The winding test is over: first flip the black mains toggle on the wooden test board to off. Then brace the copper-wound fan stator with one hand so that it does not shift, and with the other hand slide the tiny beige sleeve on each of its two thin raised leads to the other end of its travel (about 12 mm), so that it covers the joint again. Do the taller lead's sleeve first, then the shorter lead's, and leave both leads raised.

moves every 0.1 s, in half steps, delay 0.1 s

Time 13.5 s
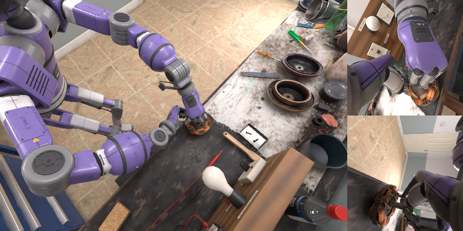C564 R503665325580557520476500597000t515537624i517552625m506545564r490542556e419595262 L511661324533594508475500597009t515466624i521441625m504444625r488448622e440606395

Rt500499500i500501500
Rt500499500i500501500
Rt500498499i500502499
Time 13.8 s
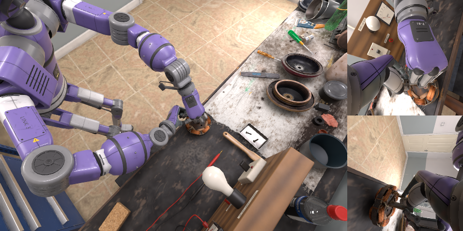C564 R503665325580557520476500597000t515536624i516554626m506544564r490542557e419595262 L511661324533594508475500597009t515467624i521441625m504444625r488448622e440606395

Rt500498500i500503500
Rt500494500i499508500m500500502r500500503
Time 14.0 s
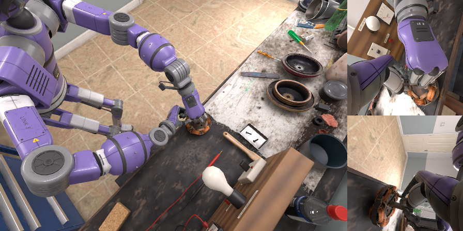C564 R503665325580557520476500597000t515535624i517554625m506544565r490541557e419595262 L511661324533594508475500597009t515467624i521441625m504444625r488448622e440606395

Rr500499505
Rt500498500i499506500m500500507r500499506
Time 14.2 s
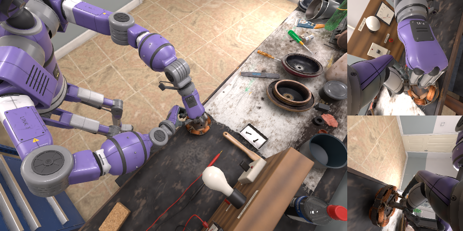C564 R503665325580557520476500597003t515533624i516557625m506544565r490541557e419595262 L511661324533594508475500597009t515466624i521441625m504444625r488448622e440606395

Rr500499506
R497504499t500501500m500501504
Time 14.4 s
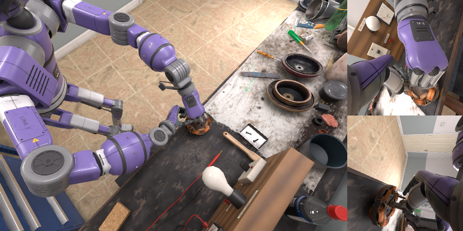C564 R503665325580557520476500597008t515530624i516562625m506544568r490540562e419595262 L511661324533594508475500597009t515466624i521441625m504444625r488448622e440607395

R490512498m500500502
R486518498m500500502r500500501
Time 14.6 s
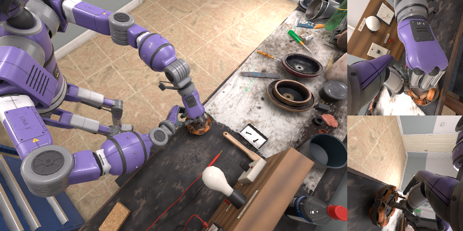C564 R502665325580557520476500597008t515531624i516563625m506544572r490540565e419595262 L511661324533594508475500597009t515466624i521441625m504444625r488448622e440606395

R488520499
R495518498m500500502e501506502
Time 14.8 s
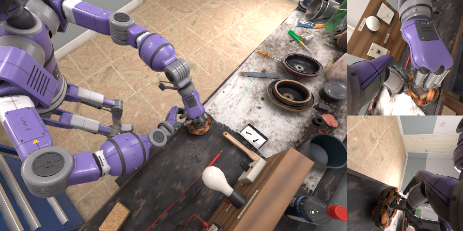C564 R501667325580557520476500597008t515531624i516563625m506544573r490540565e418597261 L511661324533594508475500597009t515466624i521441625m504444625r488448622e440607395

R499510498
R500504500
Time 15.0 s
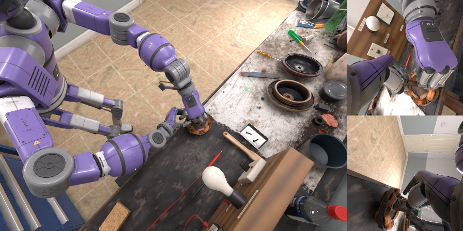C564 R500669325580557520476500597008t515531624i516563625m506544574r490540566e418598261 L511661324533594508475500597009t515466624i521441625m504444625r488448622e440606395

hold
hold
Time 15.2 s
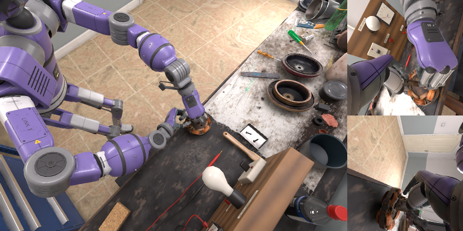C564 R500670325580557520476500597008t515531624i516563625m506544574r490540566e418598261 L511661324533594508475500597009t515466624i521441625m504444625r488448622e440606395

Rt500504500i500496500
R500500500500498500500t500505500
Ri500496500
